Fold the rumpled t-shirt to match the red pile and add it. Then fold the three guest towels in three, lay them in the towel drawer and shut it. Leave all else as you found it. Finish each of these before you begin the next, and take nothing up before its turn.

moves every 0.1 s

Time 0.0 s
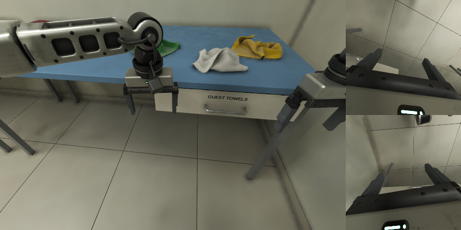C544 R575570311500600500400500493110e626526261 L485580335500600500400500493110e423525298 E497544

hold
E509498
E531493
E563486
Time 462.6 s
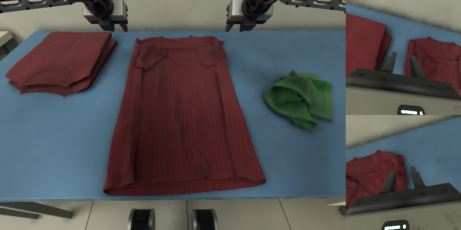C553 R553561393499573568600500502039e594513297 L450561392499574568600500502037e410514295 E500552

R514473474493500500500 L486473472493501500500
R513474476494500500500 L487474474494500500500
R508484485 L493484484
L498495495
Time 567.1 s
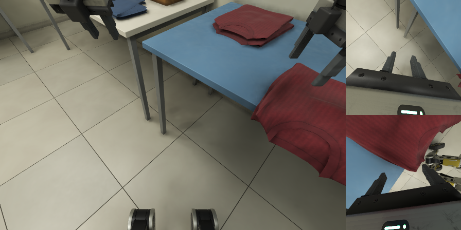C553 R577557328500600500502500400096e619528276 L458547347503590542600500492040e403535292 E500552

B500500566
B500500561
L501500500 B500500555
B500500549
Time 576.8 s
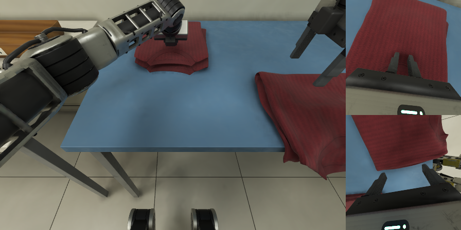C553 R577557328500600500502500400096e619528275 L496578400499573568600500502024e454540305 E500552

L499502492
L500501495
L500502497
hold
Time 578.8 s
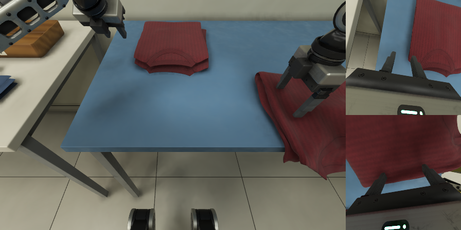C553 R580581325500600500502500400096e623533268 L452559375503580560600500495041e405538293 E500552

R500510500 L463491483498501500503
R500510500 L462491483498501500500
R501509499 L465491484497502500500
R501506499 L479495490
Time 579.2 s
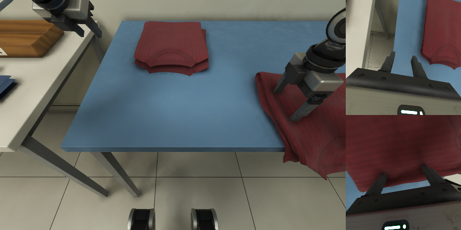C553 R580585325500600500502500400096e623534268 L437555368504582557600500493044e393536284 E500552

L494499497
hold
L500500501
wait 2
R500501500
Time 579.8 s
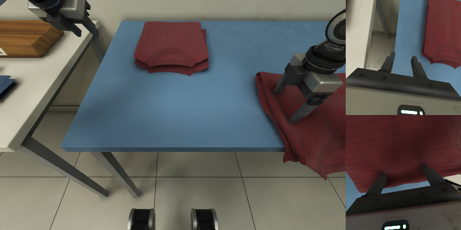C553 R580585325500600500502500400096e623535268 L436555367504582557600500493044e392536283 E500552

R500503500
hold
hold
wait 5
R500502500
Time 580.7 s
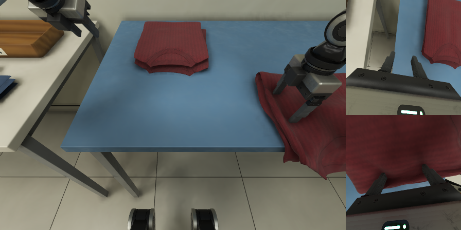C553 R580586325500600500502500400096e623535268 L436555367504582557600500493044e392536283 E500552

hold
R500502499
hold
R500501500
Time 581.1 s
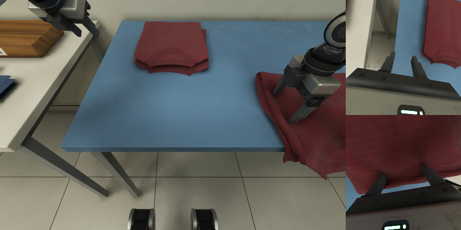C553 R580586325500600500502500400096e623535268 L436555367504582557600500493044e392536283 E500552

hold
hold
R500502500
hold
R500502500
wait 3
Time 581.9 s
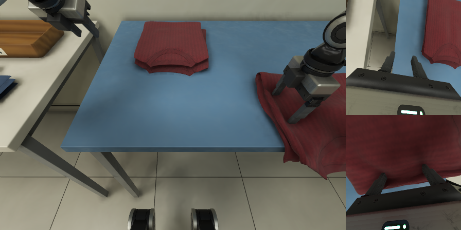C553 R580587325500600500502500400096e623535268 L436555367504582557600500493044e392536283 E500552

R496501499
R492501498
R490502497
R488502497
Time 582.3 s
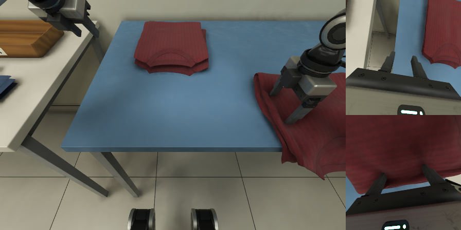C553 R577587324500600500502500400096e623535269 L436555367504582557600500493044e392536283 E500552

R484501498
R480501498
R478501498
R477501498e492500513
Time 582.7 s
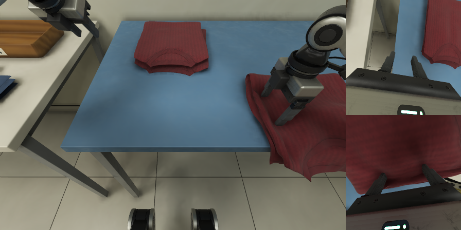C553 R569587323500600500502500400096e620536273 L436555367504582557600500493044e392536283 E500552

R477501498e492499513
R477502498
R477501499
R477501499 L500500500
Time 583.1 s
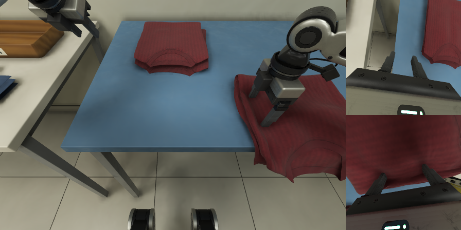C553 R560587322500600500502500400096e617537278 L436555367504582557600500493044e392536283 E500552

R477501498
R477501498
R477501498
R477501498
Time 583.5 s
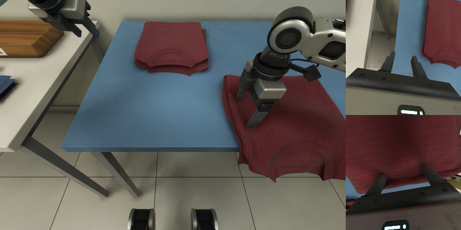C553 R550587321500600500502500400096e612538284 L436556367504582557600500493044e392536283 E500552

R477501498
R478501498
R486501499
hold
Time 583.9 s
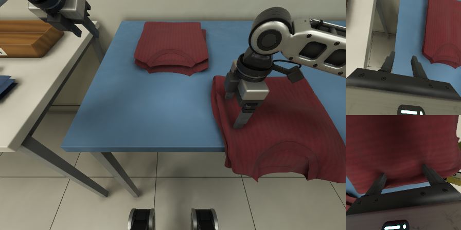C553 R542587320500600500502500400096e606539289 L436556367504582557600500493044e392536283 E500552

hold
hold
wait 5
R489501500
R479501500
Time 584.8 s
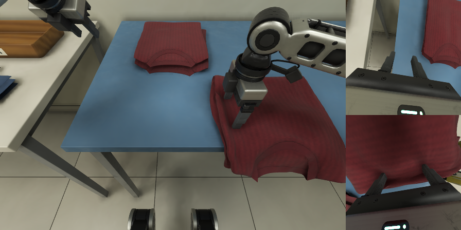C553 R540587320500600500502500400096e605539290 L436555367504582557600500493044e392536283 E500552

R476501501
R476501501
R476501501e483497513
R476501500e480499513
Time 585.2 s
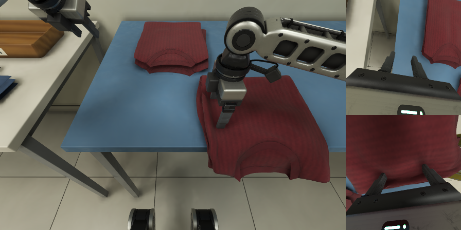C553 R530587320500600500502500400096e597539296 L436556367504582557600500493044e392536283 E500552

R476501500e480501512
R476502500500499500500
R475501501
R475501501
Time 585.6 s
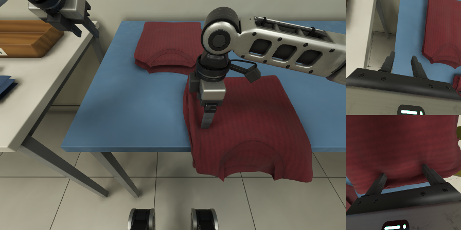C553 R519587320501600500503500400096e588539301 L436556367504582557600500493044e392536283 E500552

R476501500
R476501500
R476501501
R476501501500499501500
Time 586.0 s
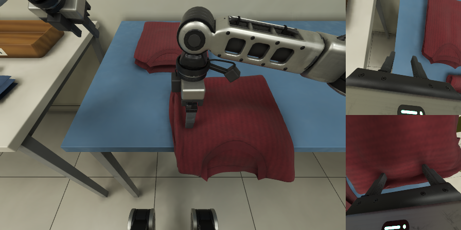C553 R510587320501600500503500400096e579540304 L436555367504582557600500493044e392536283 E500552

R476501500
R476501500
R475501500
R475501500
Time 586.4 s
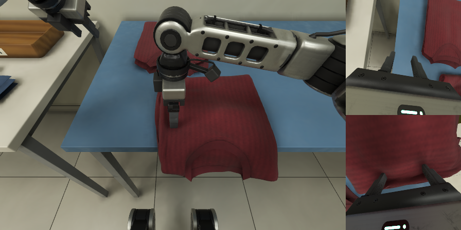C553 R499587320500600500504500400096e569540307 L436555367504582557600500493044e392536283 E500552

R476501501
R476501501
R476501500500499500500
R476501500
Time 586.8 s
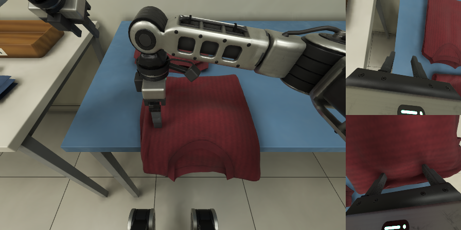C553 R489587320501600500504500400096e559540308 L436555367504582557600500493044e392536283 E500552

R475501501
R475501501
R476501500
R478501500e480497498
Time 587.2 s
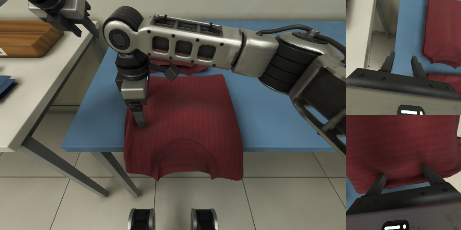C553 R478587320501600500505500400096e549539307 L436555367504582557600500493044e392536283 E500552

R486501500e488496499
hold
R498501500
hold
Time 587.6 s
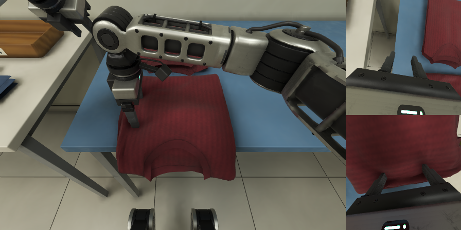C553 R475587320501600500505500400096e545538307 L436555367504582557600500493044e392536283 E500552

hold
hold
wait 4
R493501500
R488500500
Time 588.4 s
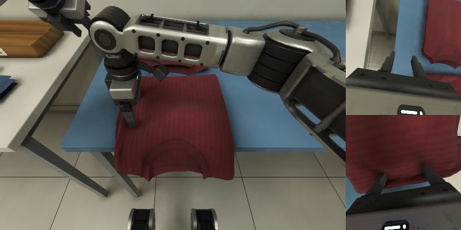C553 R473587320501600500505500400096e544538307 L436555367504582557600500493044e392536283 E500552

R490491500
R496482500
R499477500
R500477500
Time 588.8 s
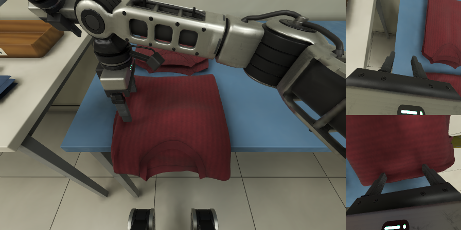C553 R471579320500600500505500400096e542534307 L436555367504582557600500493044e392536283 E500552

R500486500
hold
hold
hold
R513496503501492498490 L504502495500499500500
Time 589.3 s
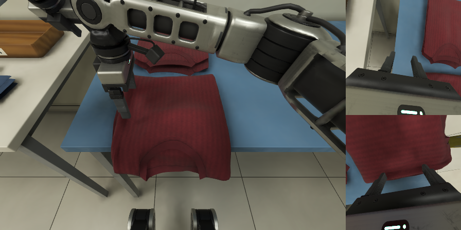C553 R471577320500600500505500400096e541533307 L436555367504582557600500493044e392536283 E500552

R526491506502485495479 L508504490
R530489507503483493500e519485503 L509505489500499500500
R529490507503483493490e518476502 L508505489500498500500
R529490507502483493500e519477501 L508504489
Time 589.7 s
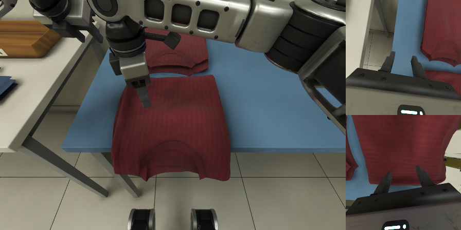C552 R484573323509599505529503404065e550526308 L440558363503582558600500495044e392537282 E500552

R530489508502483494489e522476499 L509505489500499500500
R530489507502483494500e522479498 L509504489500499500500
R529489507502483493490e519487498 L509505488499499500500
R529489508502483493500e520481496 L509504489500498500500
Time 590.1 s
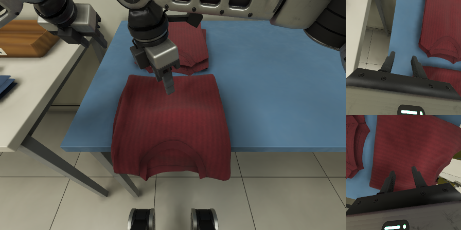C553 R497568326516598512554502416044e559518307 L444559358502582557600500497044e391538281 E500552

R528490508503484494500e521481495 L509505489
R525494508504484495500e521488495 L509504489
R523499508505484496500 L508503490499499500500
R522500508506484497500 L507503491
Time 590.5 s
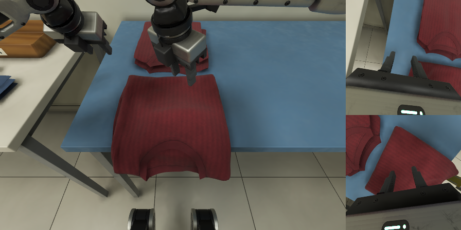C553 R508565330519596523573501432044e569512305 L448561353501582557600500499044e392539282 E500552

R521500508506485497500 L508503491
R521500508506485497500 L508504490
R521500509506484497500 L508504490500499500500
R521501508506484497500 L508503490
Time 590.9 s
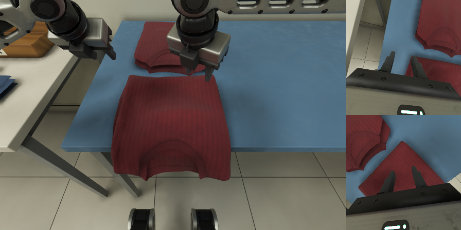C553 R518565334516592536588504452044e580512303 L451563349500582557600500500044e392540282 E500552

R521501508506485497500 L508503491
R520500508506485497500 L508503491
R520500508506484497500 L508503490500499500500
R520500507506484498500 L508503490
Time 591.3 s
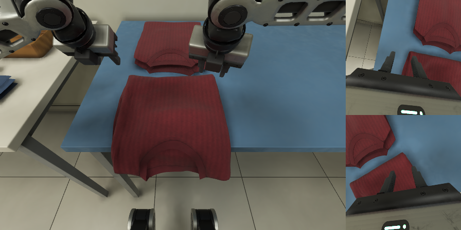C553 R527565338510587548597503475044e592513298 L455564345500582557600500500044e393541283 E500552

R520500507506484498500 L508503491
R520501508506484497500 L508503491
R519501507506486497500 L508503491500499500500
R512500504503492498500 L504502495
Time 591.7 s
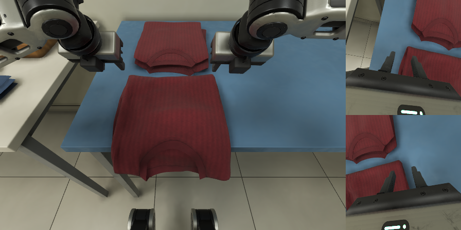C553 R535566341500582557600500499044e605516290 L459565341500582558600500501044e395541284 E500552

L501501498
hold
R500500500500500500500
R500500500
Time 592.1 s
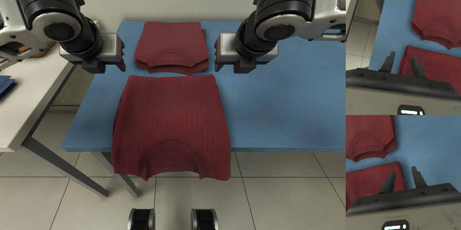C553 R536565341500582557600500502044e606516289 L459565340499582557600500502044e395542284 E500552

hold
hold
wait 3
R495510509501497504497 L505510509500503496497
R489520519501494508494 L511521518501506492494
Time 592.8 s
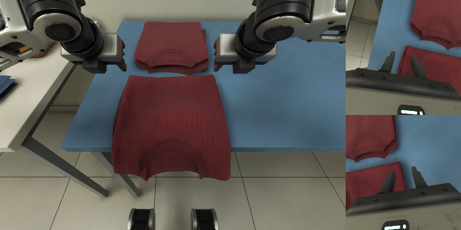C552 R535567343496582558600502503041e606518289 L460567342502582558600497500044e394543284 E500552

R488524523501494510500 L512525521501506491500
R489523520501494509500 L511523520501506492500
R494520513501496505500 L508519513501504495500
R497517507 L504517506
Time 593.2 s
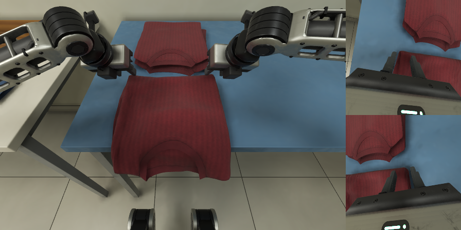C553 R531577351482580557598513511038e606525290 L464577350516580558599487492038e395548282 E500552

R499516503 L501515503
R500515503 L501516503
R499515503 L501515504
R499514503 L501514503
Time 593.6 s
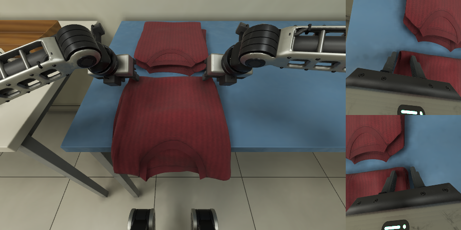C553 R530583352482580558598514512038e605528291 L465583351516580558599486492038e395551282 E500552

R500509502 L500509502
R500503501500500500494 L500503501500500500494
L500501500
R499501500500500500491 L501502500500500500494
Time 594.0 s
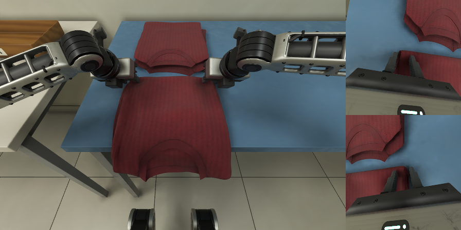C553 R530586353482580558598514512032e604529292 L465586352516580558599486491032e396552282 E500552

R499501500
R499501500500500500494 L501502500499500500493
R499501500
R499501500500500500493 L501501500500500501493
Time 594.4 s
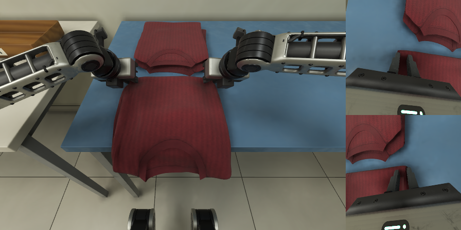C553 R529586353482579558598514512020e604529292 L465586352517580558599485491020e396552282 E500552

R498501500
R499502501 L501502500
L501502500
L501502500499500500500
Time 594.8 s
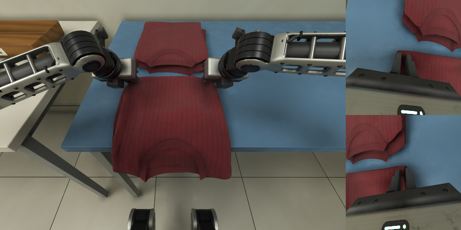C552 R529586353481579558598514512014e604530292 L466586352516579559599486491013e396552282 E500552

R500501500499500500494 L500502500499500500495
L500501500
hold
R500501501
L500501500
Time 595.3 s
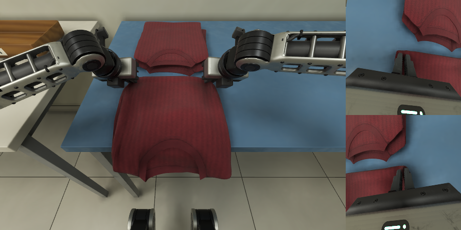C552 R529586353481580557598515512008e604529292 L466586352517580558599486491008e396552282 E500552

hold
hold
R500501500
hold
hold
R500501501
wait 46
R500493503502500499500 L500493502502500500500
R501484505504500499500 L500485504504500500500
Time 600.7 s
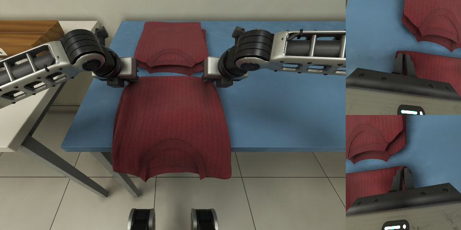C553 R529585353482579558598514512007e604529292 L466585352517579559599486491007e396552282 E500552

R501480506505500500495 L499480505504500500495
R501481505505500500500 L499481505504500500500
R500489503 L500489503503500500500
hold
